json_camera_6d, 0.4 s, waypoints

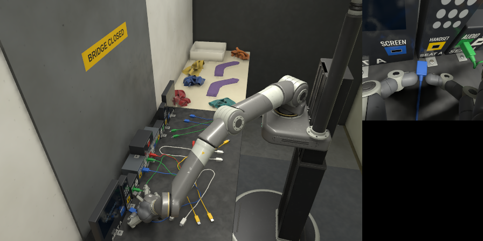R -201 405 1232, -58 33 74, 47 -61 64, 13, tips 0 -21 159, 30 117 164, 0 15 160, -30 121 159. Camera 1047, -3 -82 -58
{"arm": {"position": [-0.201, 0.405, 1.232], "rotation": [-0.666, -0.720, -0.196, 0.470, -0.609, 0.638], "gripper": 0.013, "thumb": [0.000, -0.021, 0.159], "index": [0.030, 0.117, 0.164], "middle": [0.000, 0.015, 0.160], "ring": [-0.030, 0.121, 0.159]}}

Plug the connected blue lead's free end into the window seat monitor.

{"arm": {"position": [-0.193, 0.402, 1.223], "rotation": [-0.668, -0.717, -0.198, 0.448, -0.601, 0.662], "gripper": 0.000, "thumb": [0.000, -0.009, 0.152], "index": [0.030, 0.114, 0.165], "middle": [0.000, -0.003, 0.150], "ring": [-0.030, 0.114, 0.165]}}
